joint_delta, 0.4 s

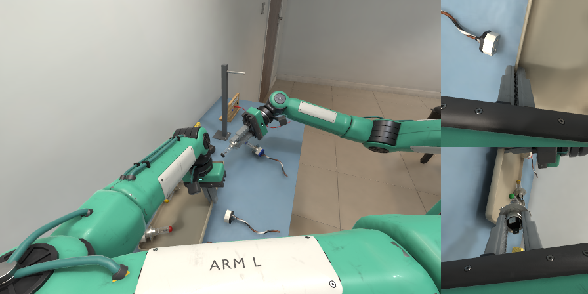R joints 57 -2 -55 66 97 -64 37, 602 246 930, -22 88 -42, -1 43 90, 20. L joints 89 74 -103 112 97 -77 0, 469 387 856, -13 -18 -97, 56 79 -22, 2. Torso joints 594. Camera 102 514 1353, 73 -30 -62, -39 -92 -1

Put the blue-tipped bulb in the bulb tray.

R486474538440573463558480 L516504456511406530562498 T499
